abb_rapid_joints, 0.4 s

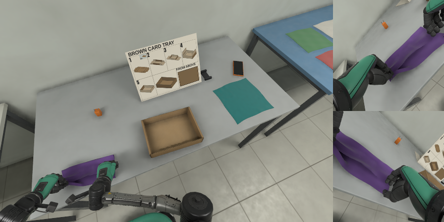R joints 35 35 -66 112 6 -79 72, 440 -74 825, 3 -1 -100, 100 -8 3, 20, tips 15 29 124, 21 64 126, 4 64 125, -13 65 121, -27 66 110. L joints 23 42 -44 112 22 -62 35, 464 127 839, 3 -1 -100, -96 28 -3, 0, tips 15 -46 124, 22 -51 126, 4 -48 125, -13 -47 121, -28 -49 109. Torso joints 315. Base. Camera 220 -313 1601, 49 -15 -86, -35 -94 -4
T_ROB_R: MoveAbsJ [34.8,35.4,-65.5,111.5,6.2,-78.9,71.9], vmax, fine, tool0;
T_ROB_R: g_MoveTo 20.1;
T_ROB_R: Set_thumb [14.9,28.8,124.1];
T_ROB_R: Set_index [20.7,63.8,125.6];
T_ROB_R: Set_middle [4.0,64.0,125.3];
T_ROB_R: Set_ring [-12.8,65.1,121.3];
T_ROB_R: Set_little [-27.1,66.4,109.5];
T_ROB_L: MoveAbsJ [22.8,41.8,-43.9,112.1,22.3,-61.9,35.3], vmax, fine, tool0;
T_ROB_L: g_MoveTo 0.0;
T_ROB_L: Set_thumb [15.3,-46.1,123.6];
T_ROB_L: Set_index [22.0,-50.8,125.8];
T_ROB_L: Set_middle [3.6,-48.1,125.3];
T_ROB_L: Set_ring [-12.9,-47.3,121.2];
T_ROB_L: Set_little [-27.8,-48.8,108.8];
Set_torso [314.6];
Set_base [0.0,0.0,0.0];

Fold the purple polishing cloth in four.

T_ROB_R: MoveAbsJ [34.2,34.9,-65.9,110.0,5.2,-77.6,72.2], vmax, fine, tool0;
T_ROB_R: Set_thumb [14.6,28.8,124.1];
T_ROB_R: Set_middle [4.1,63.9,125.3];
T_ROB_R: Set_ring [-12.7,64.6,121.3];
T_ROB_R: Set_little [-27.9,66.7,109.5];
T_ROB_L: Set_thumb [21.4,-85.6,97.8];
T_ROB_L: Set_index [18.0,-25.1,111.9];
T_ROB_L: Set_middle [5.8,-35.1,117.9];
T_ROB_L: Set_ring [-12.8,-47.4,121.6];
T_ROB_L: Set_little [-27.7,-49.4,108.8];
Set_base [0.0,0.1,0.0];
